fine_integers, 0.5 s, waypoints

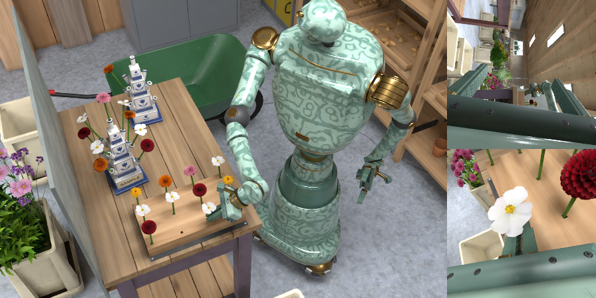R 623 -92 951, 49 -56 -67, -72 -70 5, 6. L 80 264 783, 97 15 17, -15 -13 98, 110. Base. Camera 1298 507 2330, -52 -41 -75, -59 81 -3
62274,-9180,95069,23865,-9752,10349,585,8026,26413,78276,10911,11387,14875,11000,0,0,0

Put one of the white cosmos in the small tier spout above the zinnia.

62550,-10305,104950,24347,-10015,11250,690,8033,26420,78281,10910,11386,14875,11000,3,9,1
